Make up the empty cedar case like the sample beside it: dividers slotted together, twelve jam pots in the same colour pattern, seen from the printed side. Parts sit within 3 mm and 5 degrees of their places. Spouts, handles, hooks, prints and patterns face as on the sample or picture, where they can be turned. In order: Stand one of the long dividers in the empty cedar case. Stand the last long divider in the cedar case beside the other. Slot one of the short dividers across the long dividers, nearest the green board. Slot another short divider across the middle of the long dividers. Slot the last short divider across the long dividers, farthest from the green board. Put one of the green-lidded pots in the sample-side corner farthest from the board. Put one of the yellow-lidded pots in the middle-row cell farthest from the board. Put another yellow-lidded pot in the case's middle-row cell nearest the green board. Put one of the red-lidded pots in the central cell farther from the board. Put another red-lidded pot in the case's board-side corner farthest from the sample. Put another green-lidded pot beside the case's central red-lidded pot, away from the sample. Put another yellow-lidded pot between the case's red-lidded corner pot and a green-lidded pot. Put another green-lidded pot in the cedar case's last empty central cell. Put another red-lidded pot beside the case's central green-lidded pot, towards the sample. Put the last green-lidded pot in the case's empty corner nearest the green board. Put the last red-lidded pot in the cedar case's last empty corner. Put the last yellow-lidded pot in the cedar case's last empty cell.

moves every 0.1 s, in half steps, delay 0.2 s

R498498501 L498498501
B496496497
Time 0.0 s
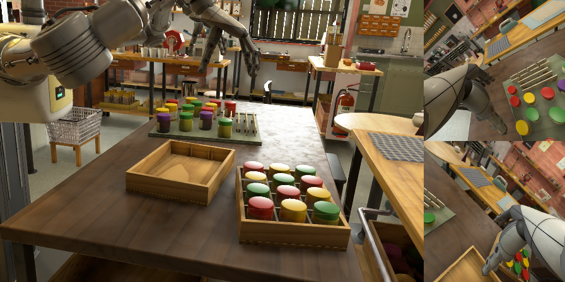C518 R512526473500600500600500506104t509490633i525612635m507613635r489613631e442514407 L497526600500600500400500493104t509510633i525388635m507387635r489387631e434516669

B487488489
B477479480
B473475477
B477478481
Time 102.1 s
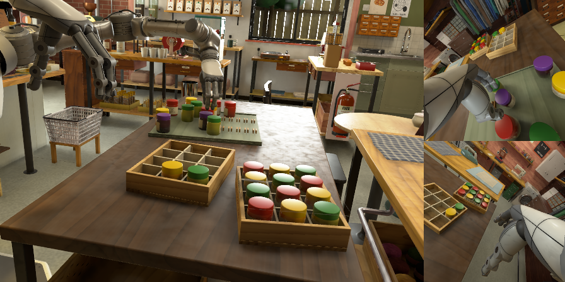C518 R448526391500600500598500480104t509490633i525612635m506613635r489613631e364514346 L502565555500600499472501596052t513483634i526415636m507415635r489456571e416509609

L510498589502496501500e503506497
L507498567
L504496543
L502498520
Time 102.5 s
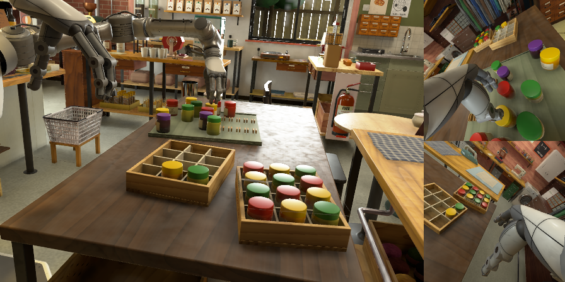C518 R448526391500600500598500480104t509490633i525612635m506613635r489613631e364514346 L505565577500600499469500595052t513483634i526415636m507415635r489456571e414511612

L500498506
hold
hold
hold
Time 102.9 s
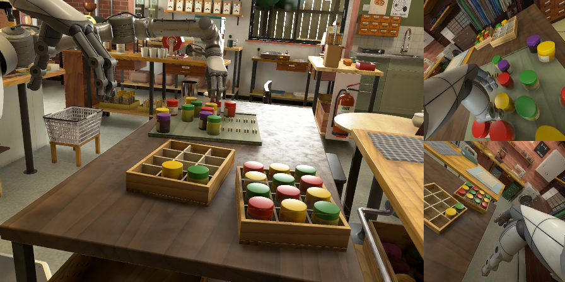C518 R448526391500600500598500480104t509490633i525612635m506613635r489613631e364514346 L506565583500600500469500595052t513483634i526415636m507415635r489456571e414511611

hold
L497498497
hold
L497496497
hold
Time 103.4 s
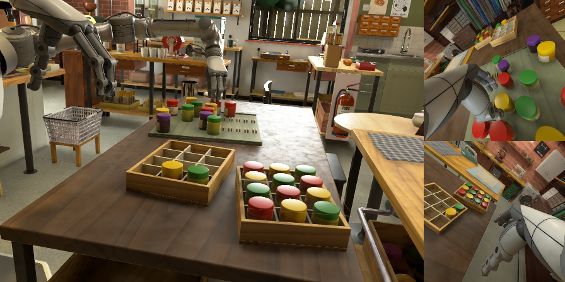C518 R448526391500600500598500480104t509490633i525612635m506613635r489613631e364514346 L506565583500600500469500595052t513483634i526415636m507415635r489456571e414511611

hold
hold
L498506501
L498514501
L498524501
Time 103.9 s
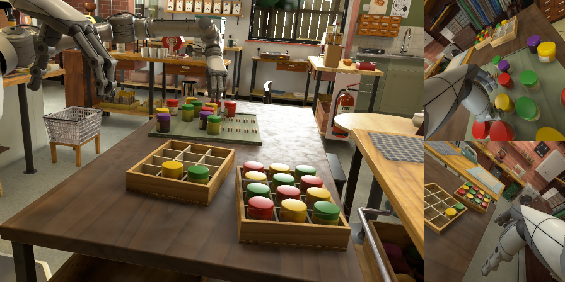C518 R448526391500600500598500480104t509490633i525612635m506613635r489613631e364514346 L506565583500600500469500595052t513483634i526415636m507415635r489456571e414511611

L498528501499500498500
L498526501
L498516499
L498508499
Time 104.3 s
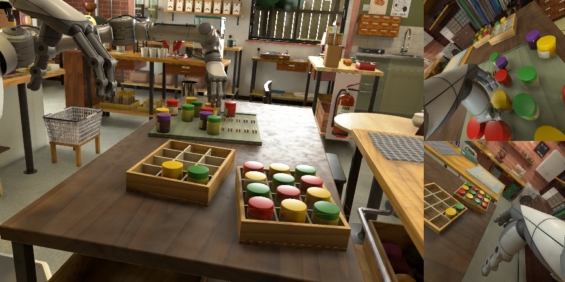C518 R448526391500600500598500480104t509490633i525612635m506613635r489613631e364514346 L506571583500600500469500595052t513483634i526415636m507415635r489456571e415513612

hold
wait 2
Lt501497500i500504500m500503500
Lt501495500i500506500m500505500
Lm500505500
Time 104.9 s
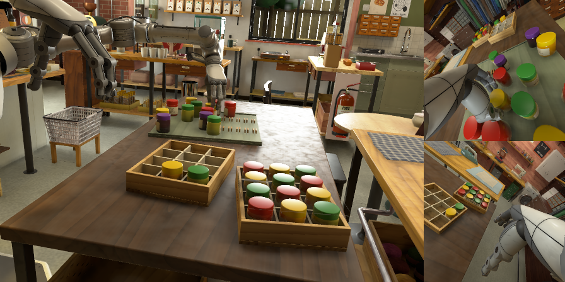C518 R448526391500600500598500480104t509490633i525612635m506613635r489613631e364514346 L506573583500600500469500595052t513483634i526415636m507415635r489456571e415515612

Lt501496501i500506500m500505500
Li500506500m500505500
Lt500501500i500503500m500505500
Li500500499m500505500
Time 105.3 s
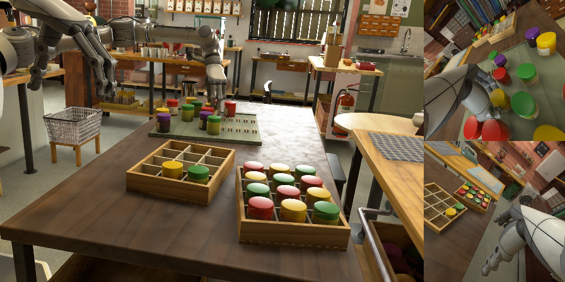C518 R448526391500600500598500480104t509490633i525612635m506613635r489613631e364514346 L506573583500600500469500595042t514479634i526421636m507421635r489456571e415515612

Lm500505500
Lt500495500i499503500m500501500
Lt501489499i499506500m500502499r500500498
Lt501489499r500500497
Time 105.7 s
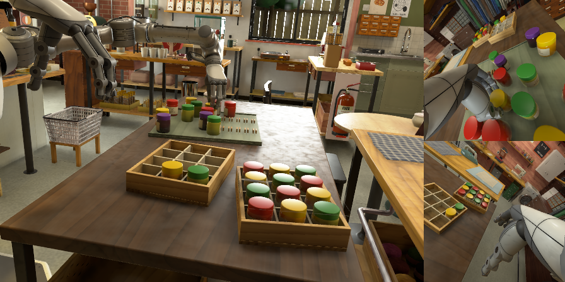C518 R448526391500600500598500480104t509490633i525612635m506613635r489613631e364514346 L506573583500600500469500595040t513481634i526423635m507426636r489456571e415515612

Lt501489498i500506498m500503498r500500497
L498492499t501488498i500507498m500504498r500500497
L498482499t501487497i499507498m500505498r500500497
L498460499500496500500t501488498r500500497
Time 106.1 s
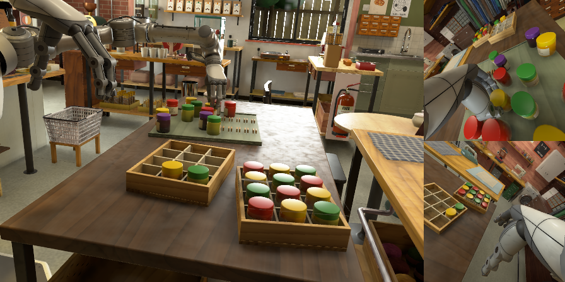C518 R448526391500600500598500480104t509490633i525612635m506613635r489613631e364514346 L506573583500600500469500595037t514478634i526424636m507426635r489456569e415515612

L496438495500492500500t501488498r500500497
L495426489500484500500t501487498i499508499r500499497e490466501
L495428483500472500500t501485497i499509498m500506498r500499497e481460508
L493446477500464500500t501483497i499510498m500507498r500499497
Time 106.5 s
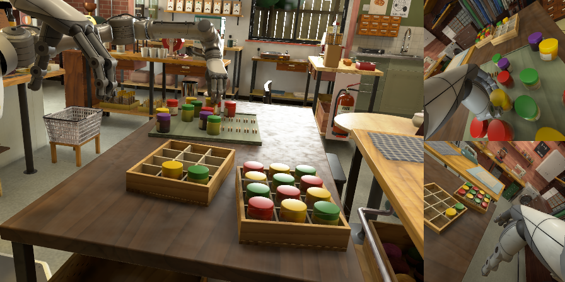C518 R448526391500600500598500480104t509490633i525612635m506613635r489613631e364514346 L506566583500600500466500594037t514478634i526424635m507426635r489456565e414512612

L493468471500462500500t501483497r500499498
L495486462499462498500t501483496
L495494456499460498500t501483496r500498499
L493498448500460500500t501483496
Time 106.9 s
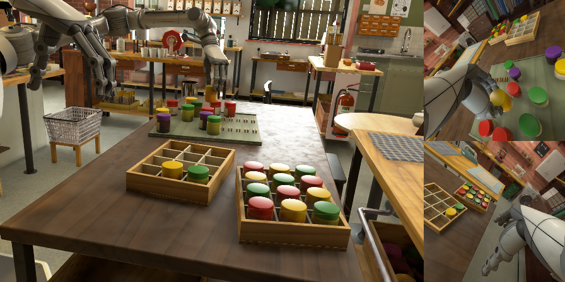C518 R448526391500600500598500480104t509490633i525612635m506613635r489613631e364514346 L505555578500600500445500583036t514478634i526424636m507426635r489455561e408504616

L491496440500460500500t501483497
L490496432500462500500t501483497
L489496428498462499500t501483497e510482485
L490498426498460499500t501483496e518484478
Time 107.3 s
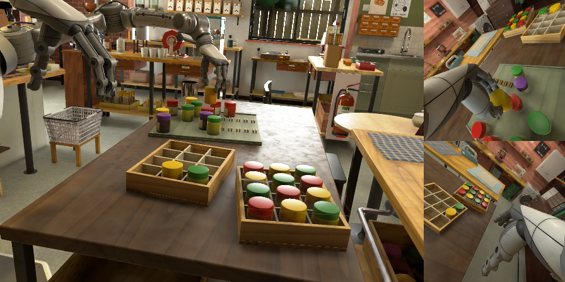C518 R448526391500600500598500480104t509490633i525612635m506613635r489613631e364514346 L505554568500600501423499563036t514478634i526424636m507426635r489453560e405501617

L490498424499460498500t501483496
L490498424500460500500t501483496
L490498424500460500500t501483497
L492496423500460500500t501483497
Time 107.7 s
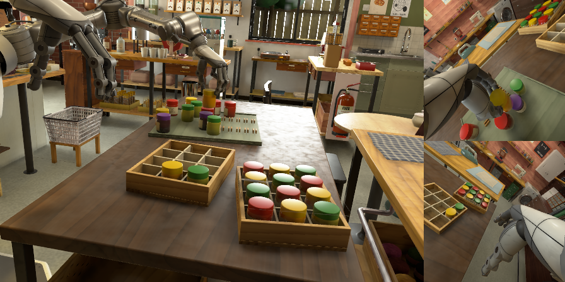C518 R448526391500600500598500480104t509490633i525612635m506613635r489613631e364514346 L503554552500600500408500539036t514478634i526424636m507426635r489453560e407498614

L490496424499460498500t501483497
L490496424498460499500t501483496
L490498426498460501500t501483496e548490429
L492498425500460500500t501483496e547488421
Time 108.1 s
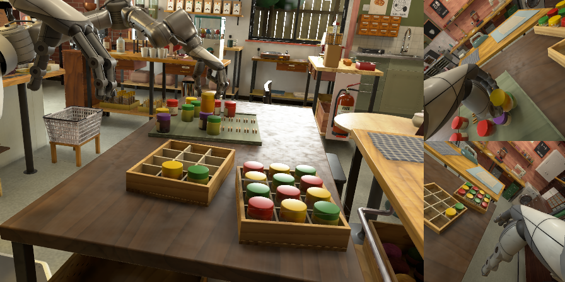C518 R448526391500600500598500480104t509490633i525612635m506613635r489613631e364514346 L502554535500600501401500510036t514478634i526424636m507426635r489453560e416497605

L492498423502462499500t501483496e546490415
L490498424500462500500t501483497i499510498e544494410
L490496426500460500500t501483497e540494404
L490498426500460500500t501483496e537496401
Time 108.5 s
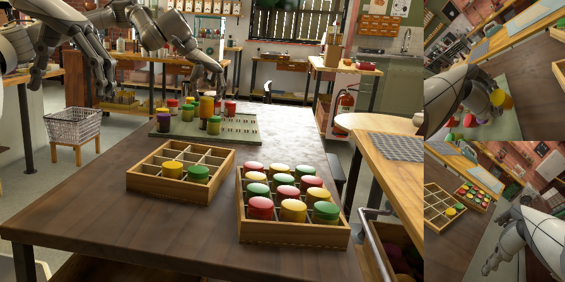C518 R448526391500600500598500480104t509490633i525612635m506613635r489613631e364514346 L501554519500600500402500481036t514478634i526424636m507426635r489453560e425495590

L490496426500462500500t501483496e532496397
L490498426500462500500t501483496
L490498426500460500500t501483496
L491496428500460500500t501483496
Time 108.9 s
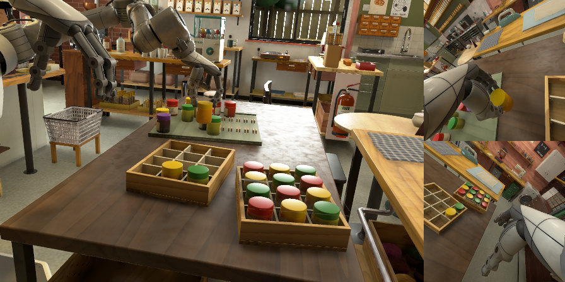C518 R448526391500600500598500480104t509490633i525612635m506613635r489613631e364514346 L499554503500600500411500453036t514478634i526424636m507426635r489453560e433493570

L491498434500462500500t501483496i498511497
L491498440502462499500t501483496
L492498446500462500500t501483496e496504397
L493498454500462500500t501483497e487494400
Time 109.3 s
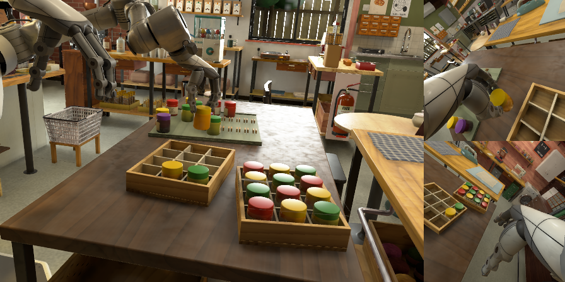C518 R448526391500600500598500480104t509490633i525612635m506613635r489613631e364514346 L498554487500600500429500430036t514478634i526424636m507426635r489453560e436494548

L493496462500462500500t501483497i499510498m499506498e484496403
L495500468500462500500t501483497e480502406
L495506476499462498500t501482496e479504408
L497508484501466498500t501483496e479514423
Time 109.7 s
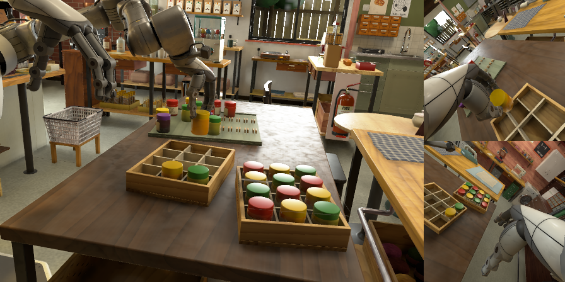C518 R448526391500600500598500480104t509490633i525612635m506613635r489613631e364514346 L497554476499600500452500412036t514478634i526425635m507427635r489453560e435494528

L497506490500476500500t501483496e488524445
L497504497500486500500t501483496e494522466
L496502501t501483496
Lt501483496
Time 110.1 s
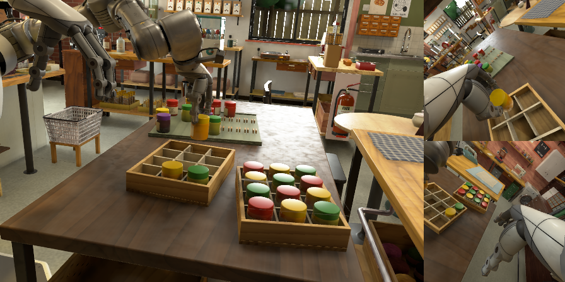C518 R448526391500600500598500480104t509490633i525612635m506613635r489613631e364514346 L497556472500600500475500403036t514478634i526424636m506426635r489453560e431495513

Lt501483496
Lt501483497
Lt501483497
L497498505t501483497i498511497
